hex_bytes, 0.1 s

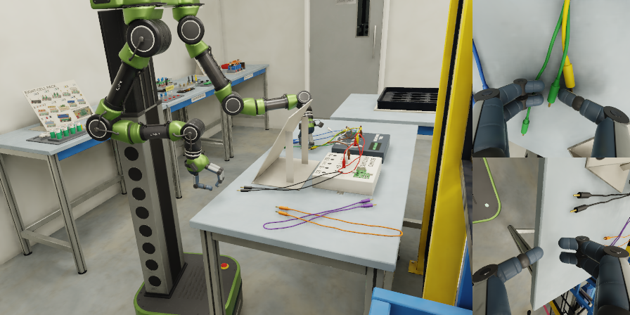R -120 609 1270, 53 84 -11, 82 -54 -18, 21, tips 0 -20 130, 12 18 131, -12 18 130. L 298 644 1718, -5 100 2, 22 3 -97, 18, tips 0 18 129, 12 -18 130, -12 -17 130. Base. Camera 1505, -3 36 93, 100 7 0

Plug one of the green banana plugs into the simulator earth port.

803805805800800800D5880080080080080080080080080080380B794800800800D58800800800800800800800800800800800800
